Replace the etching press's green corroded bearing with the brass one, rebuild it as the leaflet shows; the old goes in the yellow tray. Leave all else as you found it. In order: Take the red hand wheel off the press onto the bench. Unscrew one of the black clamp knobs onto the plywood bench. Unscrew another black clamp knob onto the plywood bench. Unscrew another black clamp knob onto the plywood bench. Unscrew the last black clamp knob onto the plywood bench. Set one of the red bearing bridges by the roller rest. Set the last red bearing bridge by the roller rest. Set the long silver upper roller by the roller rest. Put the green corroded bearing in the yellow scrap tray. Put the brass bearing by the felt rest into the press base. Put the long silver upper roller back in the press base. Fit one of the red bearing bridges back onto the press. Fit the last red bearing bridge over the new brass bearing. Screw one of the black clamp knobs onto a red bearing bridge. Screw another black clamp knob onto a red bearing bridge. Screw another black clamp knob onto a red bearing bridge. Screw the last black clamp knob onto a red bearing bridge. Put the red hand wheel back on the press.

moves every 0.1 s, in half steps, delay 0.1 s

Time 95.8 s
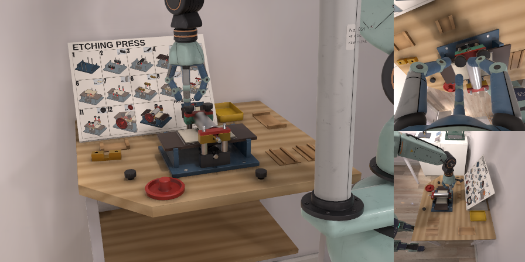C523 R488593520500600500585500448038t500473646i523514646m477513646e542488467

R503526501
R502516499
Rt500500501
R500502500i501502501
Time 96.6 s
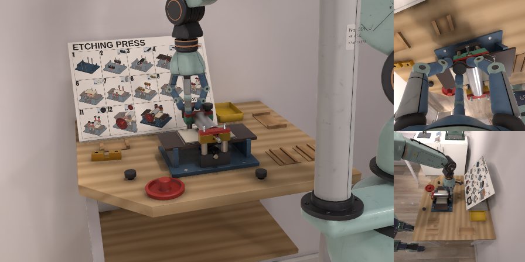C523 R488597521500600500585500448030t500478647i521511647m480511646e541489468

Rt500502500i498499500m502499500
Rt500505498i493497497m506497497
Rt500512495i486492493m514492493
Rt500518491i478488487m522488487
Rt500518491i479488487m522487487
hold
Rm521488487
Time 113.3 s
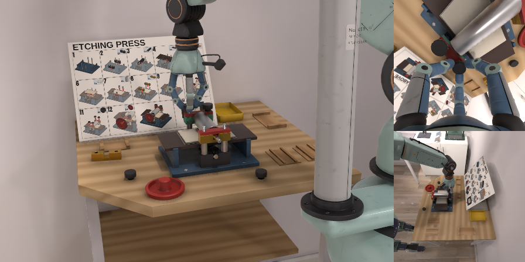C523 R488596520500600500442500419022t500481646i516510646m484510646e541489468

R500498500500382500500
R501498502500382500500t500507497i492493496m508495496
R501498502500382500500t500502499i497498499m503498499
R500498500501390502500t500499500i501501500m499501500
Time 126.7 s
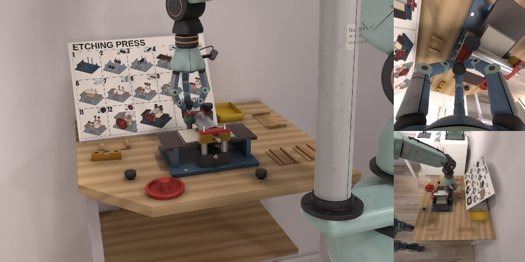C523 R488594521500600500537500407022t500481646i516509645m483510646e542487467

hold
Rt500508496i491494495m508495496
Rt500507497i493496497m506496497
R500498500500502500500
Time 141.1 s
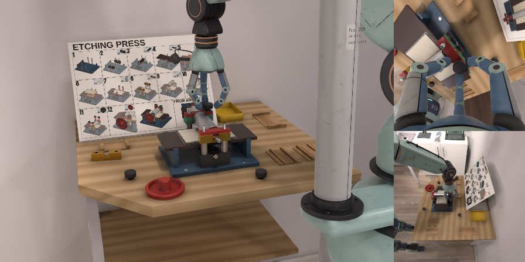C523 R500596524500600500595500533038t500473647i524513647m477513646e547485469

R500502500500616500500
R500504500500618500500t500506500i495497500m503498501
R500504500500616500500
R500504500500590500500t500506500i495497500m504498501
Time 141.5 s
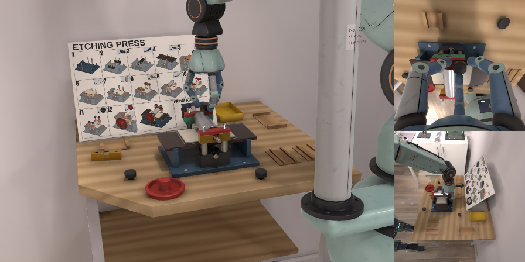C523 R500597524500600500586500449030t500478647i520511647m480512647e547485469

R500502500500544500500t500502500i498499500m502499500
Rt500505499i494497498m506497498
Rt500508497i490495495m510494495
Rt500511495i485492493m514492493
R500500500500472500500t500506497i490495495m508495496
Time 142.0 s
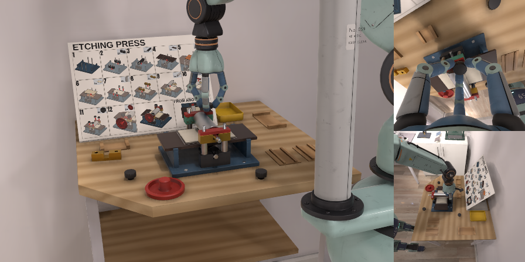C523 R500597524500600500580500440023t500482646i518510646m483510646e547485469

R500498500500426500500
R500498500500394500500i491495496m509496496
R500498500500384500500t500506497
R500498500500382500500t500507497i490494495m512495495
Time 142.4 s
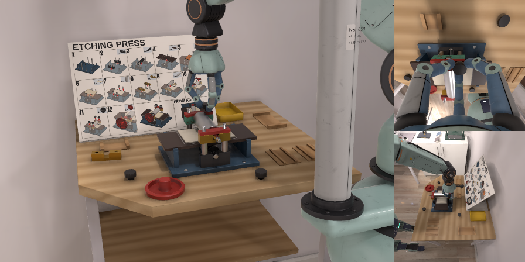C523 R500597524500600500600500495022t500482646i517510646m482509646e547485469

R500498500500380500500t500509496i489493494m513495494
R500498500500380500500i488493494m514494493
R500498500500382500500
R501498502500384500500
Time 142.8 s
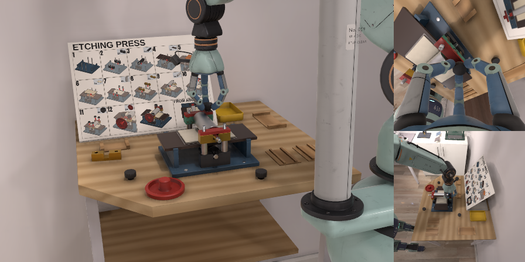C523 R500597524500600500566500575022t500482646i516509646m482509646e547485469

R501498502498382501500i489493494m514495494
R501498502498382501500
R501498502500382500500
R501498502500382500500
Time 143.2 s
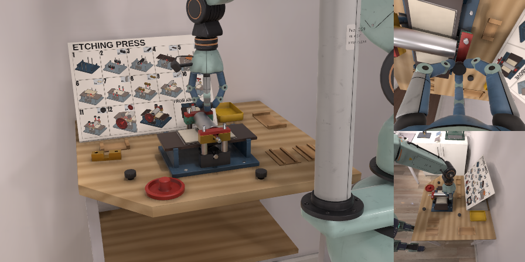C523 R501597524500600500471500596022t500481646i517508646m483509646e547485469

R499498503500382500500
R499498503500382500500
R499498503500382500500
R498498501500382500500
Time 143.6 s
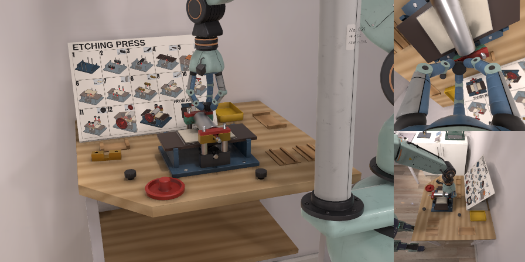C523 R501597524500600500412500547022t500481646i517508646m483509646e547485469

R498498501500384500500
R498498501498382501500
R498498501498382501500
R498498501501382502500
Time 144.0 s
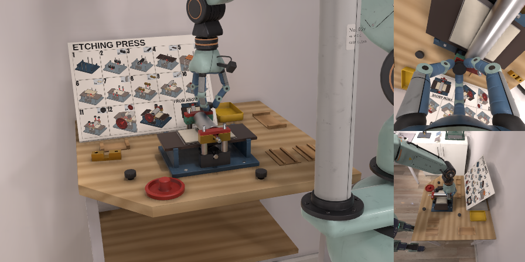C523 R501597524500600500408500461022t500481646i517508646m483509646e547485469

R498498501501382502500
R498498501500382500500
R498498501500382500500i487495494m512495494
R497498499500382500500t500505498i493497497m506497497
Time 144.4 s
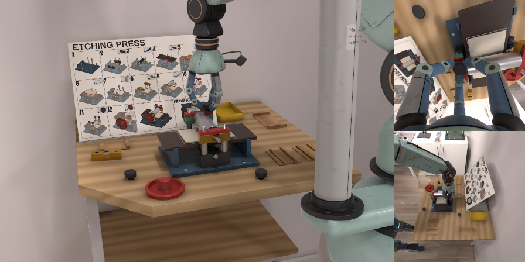C523 R501597524500600500474500403022t500482646i518508646m484510646e547485469

R497498499500382500500t500499500i500499500m500499500
R499498498500408500500t500497500i502501500m498501500
R500500500500456500500t500496500i503501500m497502500
R500500500t500494500i505503500m495503500
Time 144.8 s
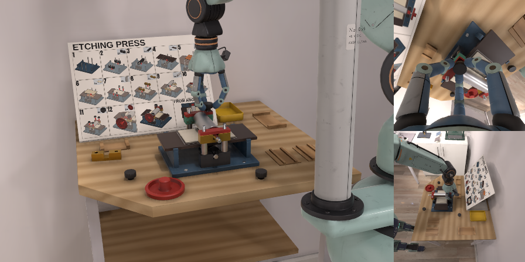C523 R500596524500600500546500411026t500479646i519510647m482510646e547485469

Ri504503500m495503500
Rt500496500
R500498500500528500500i501502500
R500494500500574500500
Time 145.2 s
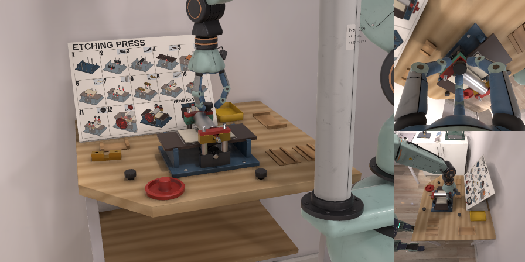C523 R500596524500600500539500408037t500473646i524513647m477513646e547485469

R500494500500606500500
R500496500500618500500
R500500500500618500500
R500500500500618500500
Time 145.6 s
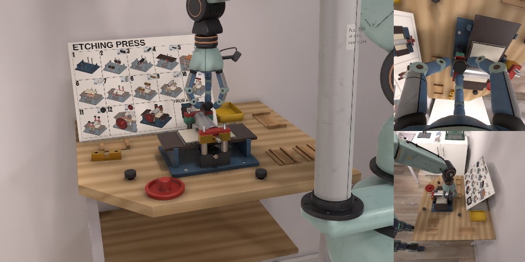C523 R500595524500600500467500405038t500473646i524513647m477513646e548485468

R500500500500618500500
R500500500500618500500
R500500500500618500500
R500500500500618500500
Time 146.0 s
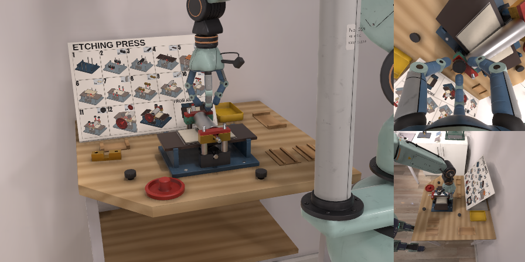C523 R500596524500600500402500478038t500473646i524513647m477513646e548485468

R500500500500616500500
R500500500500618500500
R500500500500618500500
R500500500500616500500
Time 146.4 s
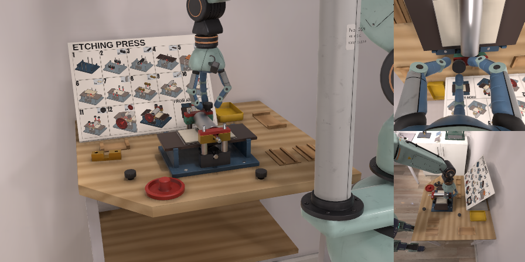C523 R500596524500600501416499554038t500473646i524513647m477513646e548485468

R500500500500616500500
R500500500500618500500
R500500500500618500500
R500500500500616500500
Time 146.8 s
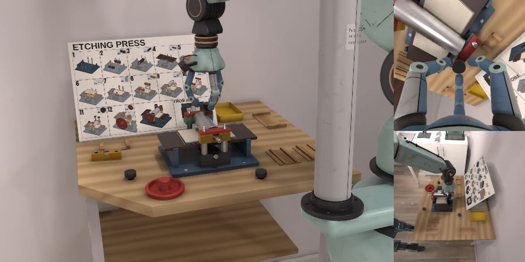C523 R500596524500600500500500600038t500473646i524513647m477513646e548485468

R500500500500618500500
R500500500500616500500
R500500500500618500500
R500500500500618500500
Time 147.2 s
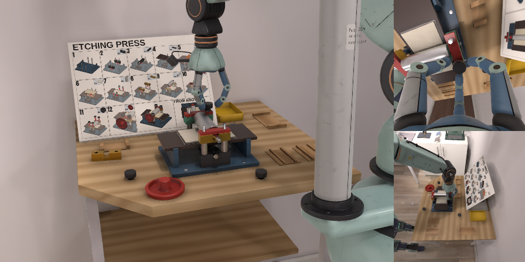C523 R500596524500600500578500562038t500473646i524513647m477513646e548485469

R500500500500618500500
R500502500502616499500
R500504500502616499500t500504500i496498500m503498500
R500504500500616500500
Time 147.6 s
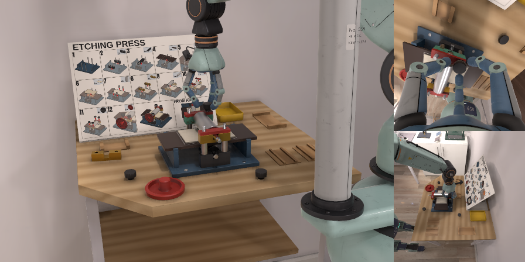C523 R500596524500600500599500488038t500473646i523513647m477513646e547485469

R500504500500590500500t500504500i496498500m503498500
R500502500500544500500t500504500i496498500m504498500
Rt500504500i496498500
Rt500501500i499500500m501500500
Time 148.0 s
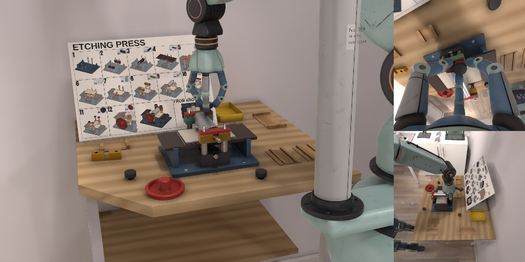C523 R500597524500600500580500440027t500479646i519511647m481511646e547485469

Rt500501499i496498498m503499499
R500500500500472500500t500504497i491495495m508496496
R500500500500426500500t500504498i493496496m506497497
R500500500500394500500t500502499i494496497m504498498
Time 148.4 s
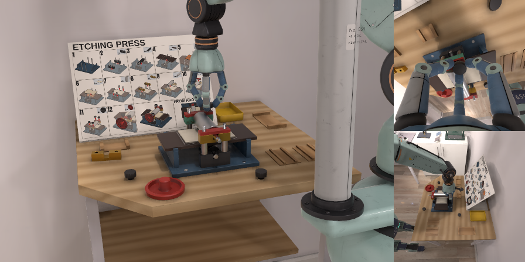C523 R501597524500600500589500454024t500481645i517511646m482510645e547485469

R498498501500382500500t500503499i494495497m505498498
R498498501500382500500t500504498i493494496m507497497
R500498500500382500500t500505498i492493496m509497496
R500498500501382502500t500506498i490492495m511496496
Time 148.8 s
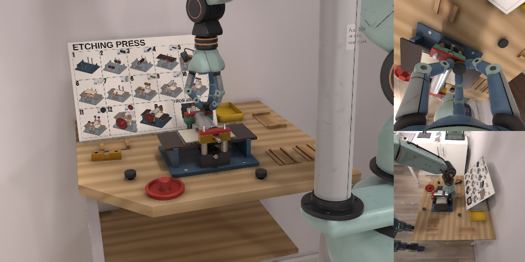C523 R501597524500600500592500539024t500481645i517511646m482509645e547485469

R500498500498382501500t500507497i489491494m512495495
R500498500500382500500
R498498501500384500500m511496495
R498498501500384500500
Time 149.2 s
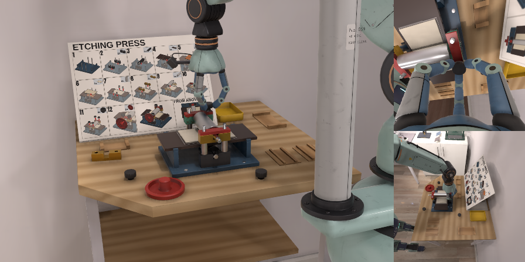C523 R501597524500600500516500599023t500481645i516510646m483509645e547485469

R500498500500382500500t500508497i490492495
R500498500500382500500
R500498500498382501500
R500498500498384501500
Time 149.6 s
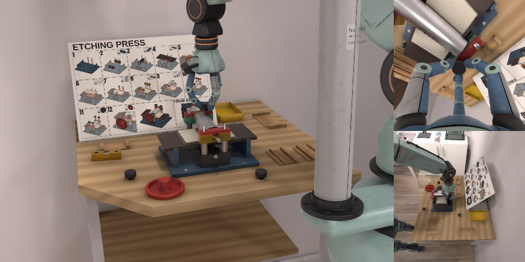C523 R500596524500600500432500574023t500481645i517510646m483509645e548485469

R500498500500382500500
R500498500500382500500
R500498500500382500500
R500498500500382500500
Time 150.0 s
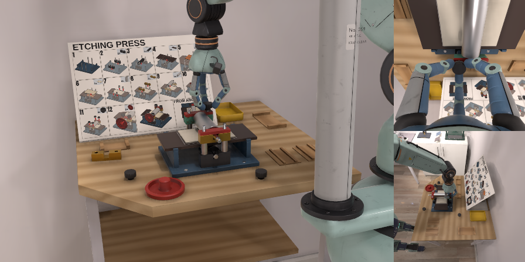C523 R500596524500600500400500493022t500481645i517510646m483509645e548485469

R500498500500382500500
R500500500500382500500
R498498501500382500500
R498498501500382500500
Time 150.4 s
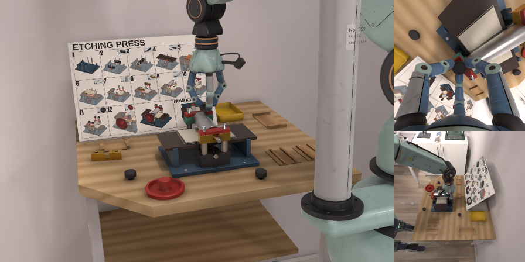C523 R500596524500600500443500418022t500481645i517510646m484509645e547485469

R500500500501382502500
R500498500501382502500t500504498i494496497m504497498
R500498500500382500500t500499500i499500500m500499500
R498500501500408500500t500498500i502501500m498501500
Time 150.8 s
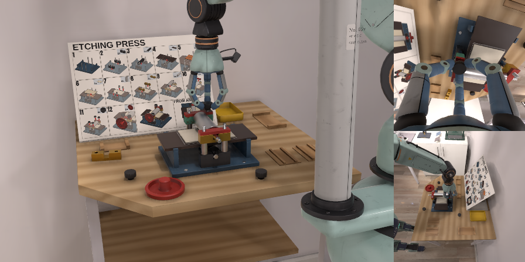C523 R501596524500600500530500405024t500480645i518511646m483509646e548485469

R498500501500458500500t500496500i504501500m497502500
Rt500496500i504501500m497503500
Rm498502500
Ri502501500m498501500
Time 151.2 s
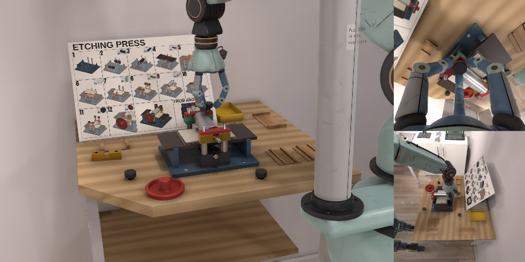C523 R500596524500600500547500412031t500476645i521512647m480511646e547485469

R502498499500526500500t500498501m498501501
R502494499500574500500t500498501i501501500m498501501
R500494500500608500500t500498501m498501501
R500496500500618500500
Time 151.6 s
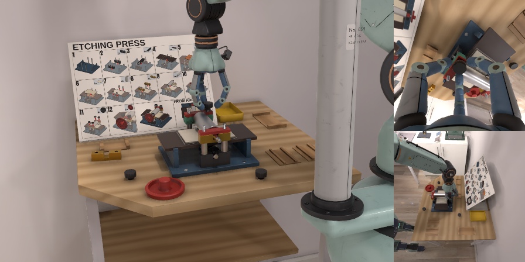C523 R500595524500600500501500400036t500474646i523513647m478513646e548485468

R500498500500618500500m499501500
R500500500500618500500
R500500500500616500500
R500500500499618498500
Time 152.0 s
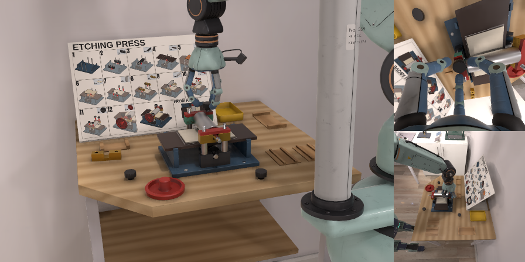C523 R500595524499600500422500438037t500474647i523513647m477513647e548484468

R500500500499616498500
R498500501500618500500
R498500501500618500500
R500500500500616500500
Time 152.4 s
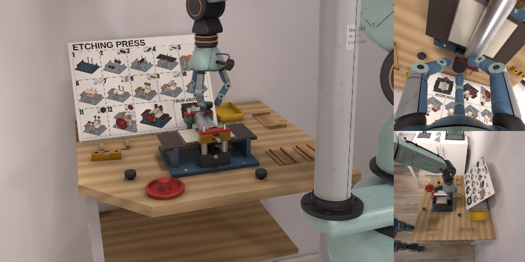C523 R500595524500600500403500522037t500474647i523513647m477514646e548485468

R500500500500616500500
R500500500500618500500
R501500502500618500500
R501500502500618500500
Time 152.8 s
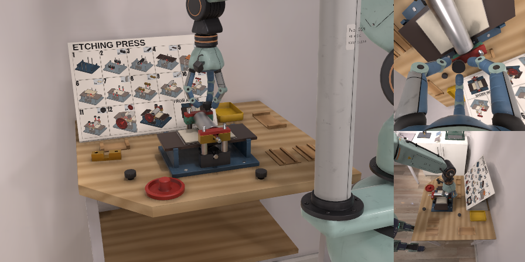C523 R500595524500600500457500590037t500474647i523513647m477514646e548485468

R500500500500618500500
R500500500500618500500
R500500500500616500500
R502500499500618500500
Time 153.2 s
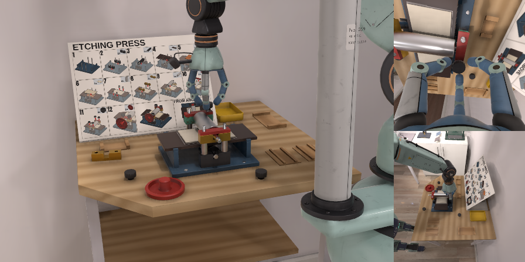C523 R500595524500600500544500590037t500474647i523513647m477514646e548485468

R502500499500616500500
R500500500502618499500
R500502500502616499500
R499502498500618500500
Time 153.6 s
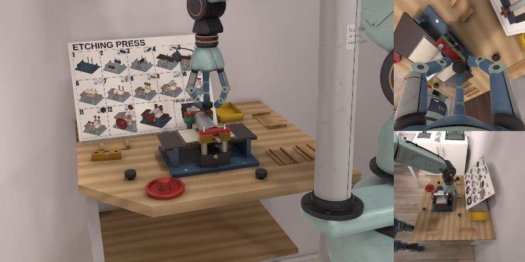C523 R501595524500600501598500522037t500474647i523513647m477514646e548485468

R500504500500618500500t500505500i496497500m504497500
R500504500500618500500
R500504500500590500500t500505500i495497500
R500502500500544500500t500502500i498499500m502499500
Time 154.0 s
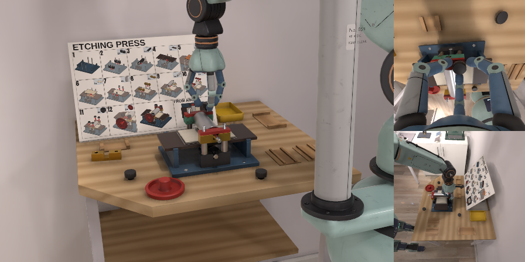C523 R501596524500600500583500444028t500478647i519511647m480511647e548485469

Rt500504499i495497498m505498498
Rt500507497i490495496m510495496
Rt500511495i486492493m514492493
R498498501500472500500
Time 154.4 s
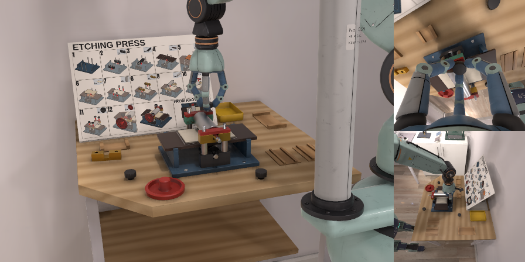C523 R501596524500600500580500440023t500481646i517510646m483510646e548485469

R498498501500426500500t500509496
R500498500500394500500
R500498500500382500500
R500498500500382500500m513494494
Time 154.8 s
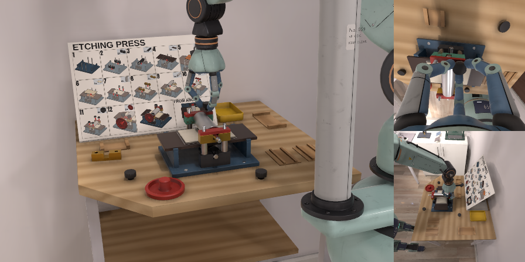C523 R500596524500600500598500518022t500482646i516510646m482509646e547485469

R500498500500382500500
R500498500500382500500
R498498501498382501500
R498498501498382501500
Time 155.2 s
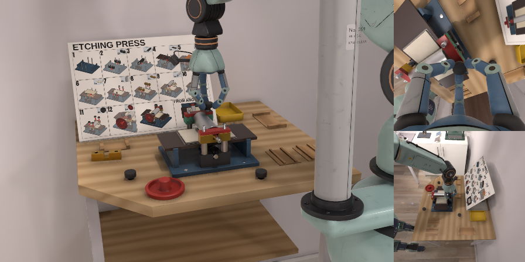C523 R500596524500600500547500588022t500482646i516510646m482509646e547485469

R501498502500384500500
R500498500501384502500
R498498501500382500500
R498498501500380500500i490492494m514495493
